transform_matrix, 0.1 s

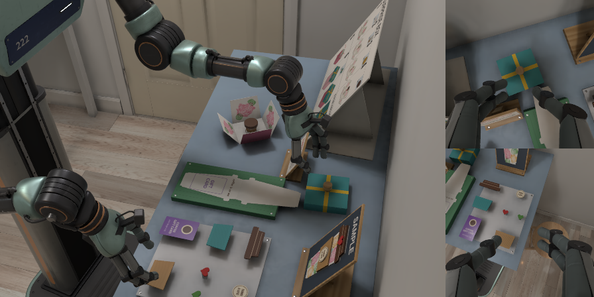R 441 -238 933, 41 24 -88, 50 -87 0, 59, tips 0 -39 146, 12 37 147, -12 37 147. L 637 198 868, 36 -6 -93, -20 -98 -1, 40, tips 0 29 146, 12 -28 146, -12 -28 146. Base. Camera 873 -691 1795, -34 63 -69, 91 42 -6
right matrix: 0.765 0.500 0.405 0.441 0.441 -0.866 0.236 -0.238 0.469 -0.002 -0.883 0.933; gripper: 0.059; thumb: 0.000 -0.039 0.146; index: 0.012 0.037 0.147; middle: -0.012 0.037 0.147
left matrix: 0.911 -0.202 0.358 0.637 -0.194 -0.979 -0.061 0.198 0.363 -0.014 -0.932 0.868; gripper: 0.040; thumb: 0.000 0.029 0.146; index: 0.012 -0.028 0.146; middle: -0.012 -0.028 0.146
base: 0.000 0.000 0.000

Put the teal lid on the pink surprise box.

right matrix: 0.765 0.501 0.405 0.441 0.441 -0.866 0.236 -0.237 0.469 -0.002 -0.883 0.933; thumb: 0.000 -0.038 0.146
left matrix: 0.907 -0.137 0.398 0.662 -0.127 -0.991 -0.053 0.189 0.401 -0.003 -0.916 0.851
